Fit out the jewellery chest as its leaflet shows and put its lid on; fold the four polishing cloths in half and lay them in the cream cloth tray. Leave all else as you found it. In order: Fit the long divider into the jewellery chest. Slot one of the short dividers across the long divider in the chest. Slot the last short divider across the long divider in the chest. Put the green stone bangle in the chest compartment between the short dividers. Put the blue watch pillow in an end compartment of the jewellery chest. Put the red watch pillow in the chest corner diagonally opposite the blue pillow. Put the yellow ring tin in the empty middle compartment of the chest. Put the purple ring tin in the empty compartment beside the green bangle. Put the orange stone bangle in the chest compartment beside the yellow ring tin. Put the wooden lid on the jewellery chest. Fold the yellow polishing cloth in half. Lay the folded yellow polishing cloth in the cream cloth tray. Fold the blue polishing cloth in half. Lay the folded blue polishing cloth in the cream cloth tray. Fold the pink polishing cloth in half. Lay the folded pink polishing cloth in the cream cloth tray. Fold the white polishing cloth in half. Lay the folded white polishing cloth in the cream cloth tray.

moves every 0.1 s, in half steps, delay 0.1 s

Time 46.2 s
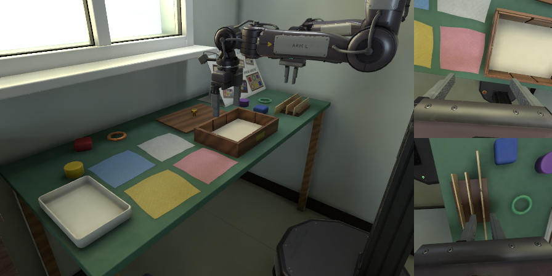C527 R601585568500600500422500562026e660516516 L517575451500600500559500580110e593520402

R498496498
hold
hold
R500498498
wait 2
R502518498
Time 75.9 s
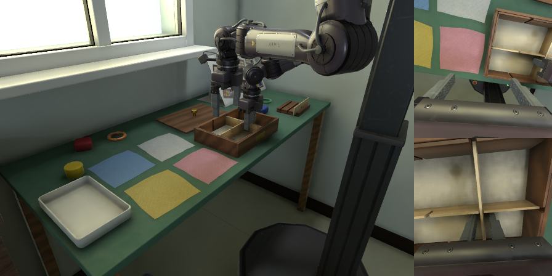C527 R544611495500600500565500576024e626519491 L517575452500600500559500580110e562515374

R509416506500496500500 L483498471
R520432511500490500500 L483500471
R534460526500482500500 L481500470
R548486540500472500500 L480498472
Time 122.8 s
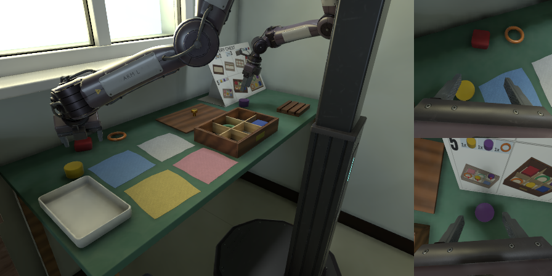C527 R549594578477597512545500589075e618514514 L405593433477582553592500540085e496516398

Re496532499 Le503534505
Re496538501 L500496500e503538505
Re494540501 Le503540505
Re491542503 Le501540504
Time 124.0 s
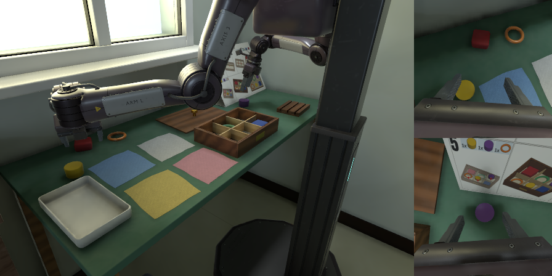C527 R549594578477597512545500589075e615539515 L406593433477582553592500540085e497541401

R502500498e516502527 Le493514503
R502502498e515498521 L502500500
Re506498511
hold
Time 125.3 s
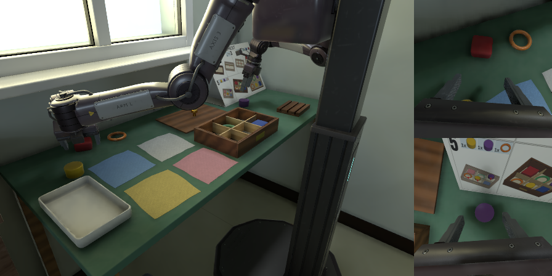C527 R548595578477597511545500589075e618540520 L398602444480582554593499537085e490541403

L478528547
L480524549
L482522550
L485514540
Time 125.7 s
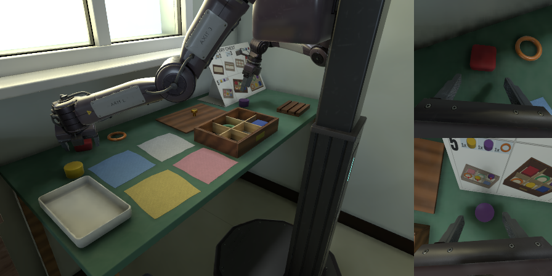C527 R549595578477597511545500589075e618540520 L392609455479582554593500536085e483537407

L491504529
L492500523
L492500525500502500500
L492500525
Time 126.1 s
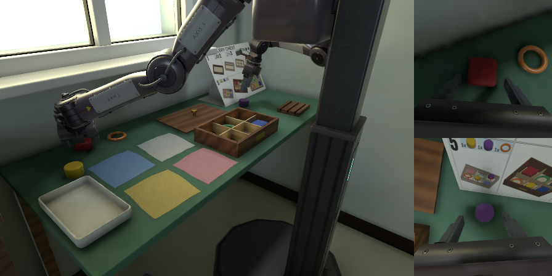C527 R549595578477597511545500589075e618540520 L389612462479582554593500536085e478533411

L492500523
L498500514
hold
L504498499
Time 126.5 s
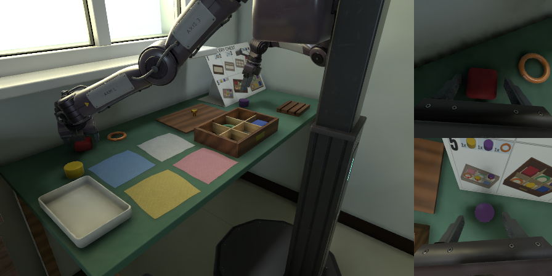C527 R549595578477597511545500589075e618540520 L387612467480582554593500536085e474529414

hold
L502498498500500500495
hold
hold
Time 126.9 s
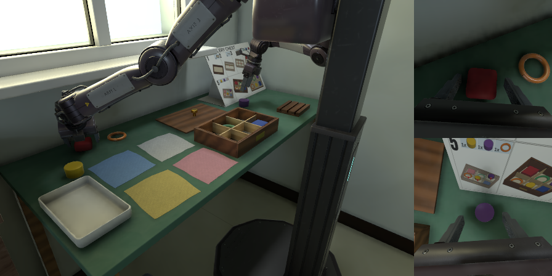C527 R549595578477597511545500589075e618540520 L388612467480582554593500536085e474529414

hold
hold
L502496498500500500495
hold
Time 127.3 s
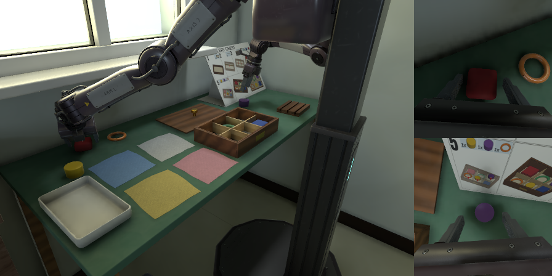C527 R549595578477597511545500589075e618540520 L387612467480582554593500536080e474529414

L502498498500500500495
hold
L502498498500500500495
hold
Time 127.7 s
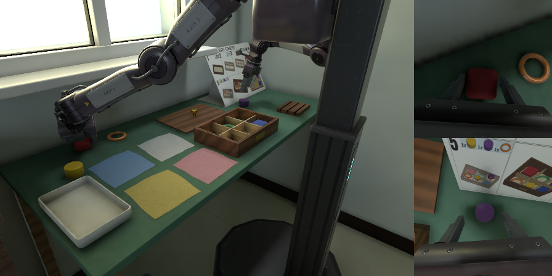C527 R549595578477597511545500589075e618540520 L387612467480582554593500536070e474529414

L502496498500500502495
hold
L504498499500500500495
hold
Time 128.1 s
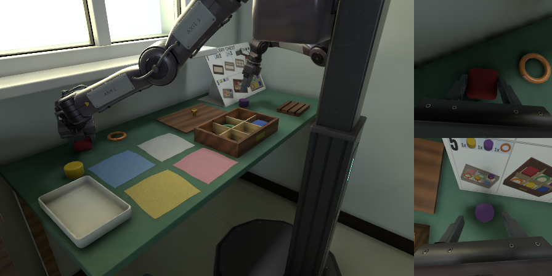C527 R549595578477597511545500589075e618540520 L387612467479582553593501536060e474530414

L504498499500500500495
hold
L504498499500500500495
hold
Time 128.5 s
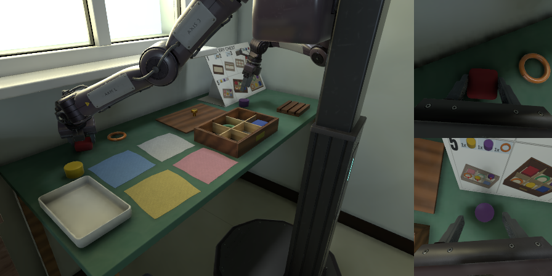C527 R549595578477597511545500589075e618540520 L387612467479582553593501536058e475530414

hold
L505488497
L511478494
L535476482
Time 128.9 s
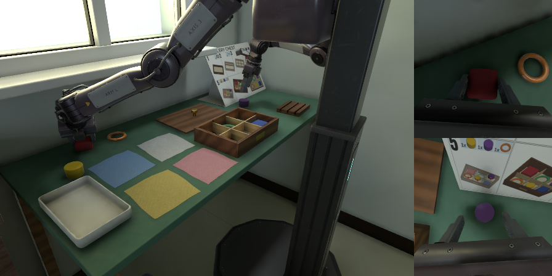C527 R549595578477597511545500589075e618540520 L388611467479582553593500536057e476531413

L562482470502500498500e574554484
L573484461
L573484465
L575484476500506500500
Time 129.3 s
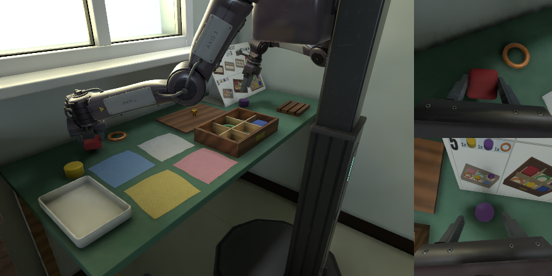C527 R549595578477597511545500589075e618541520 L401607460479582554593500536057e490541410

L577486488500514500500
L579488503500522500500
L581488513500526500500
L584488518500528498500
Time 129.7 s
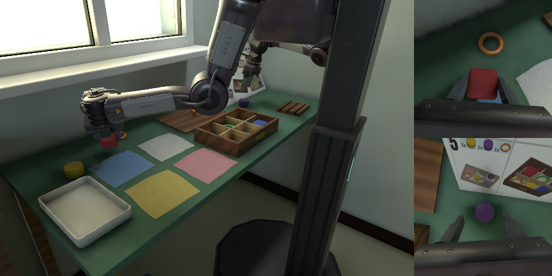C527 R549595578477597511545500589075e618541520 L417604459485582555597501525057e503547408

L584488518502528498500e526504512
L584488520502528500500e526504512
L582486518500528500500e520504491
L578486517500528500500e505504448
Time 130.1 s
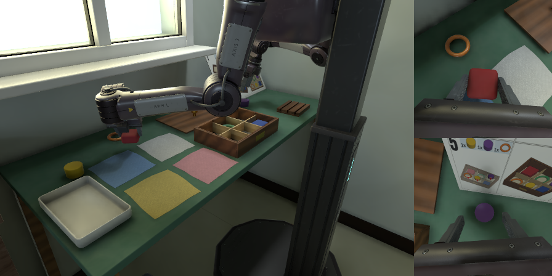C527 R549595578477597511545500589075e618540520 L433602463496582557600500507057e511548410

L580488517500528498500e494498416
L585490516500528498500e490494415
L585488514502530498500e491490432
L585488516502530498500e489490445
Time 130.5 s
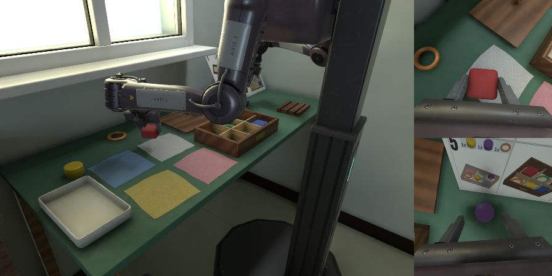C527 R549595578477597511545500589075e618541520 L451599467507582556599501486057e512548395

L584486518500528498500e487488455
L583488516500528500500e486488461
L581488515502528500500e482486465
L583488514502528498500e477484468
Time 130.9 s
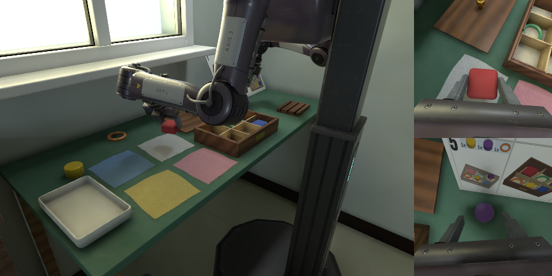C527 R549595578477597511545500589075e618540520 L472596471521582553593501462057e510546385

L583486514500528498500e470484475
L581486515500528500500e467484480
L581488515500526500500e465484488
L578494517500522500500e466486494
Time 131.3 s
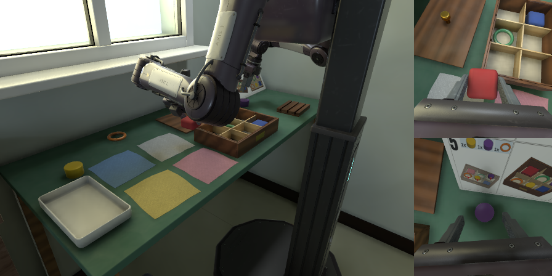C527 R549595578477597511545500589075e618540520 L490594475532582547583500444057e504542378

L576502521500518500500e469490501
L573512524502512498500e477494504
L564518527e485496506
L540512517e493498505
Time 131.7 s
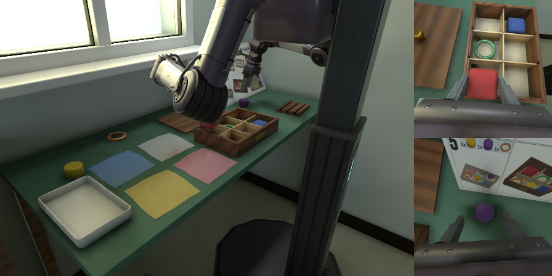C527 R549595578477597511545500589075e618541520 L504595479537582543576500435057e498540378

hold
L501500496
hold
hold
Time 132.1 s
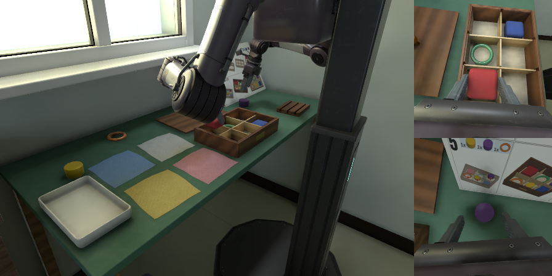C527 R549595578477597511545500589075e618540520 L509596481538582544576500435057e497540378

hold
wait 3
L501512496
L501526496
L500532498
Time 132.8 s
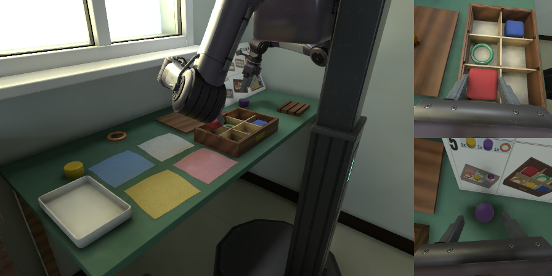C527 R549595578477597511545500589075e618540520 L509597481538582544576500435057e497540378

L500532498
L500530498
L498528498
L500524498
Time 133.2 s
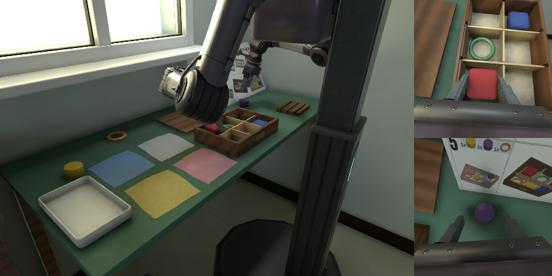C527 R549595578477597511545500589075e618540520 L509604481538582544576500435057e499540378

L500520498
L500516498
L500510498
L500506498
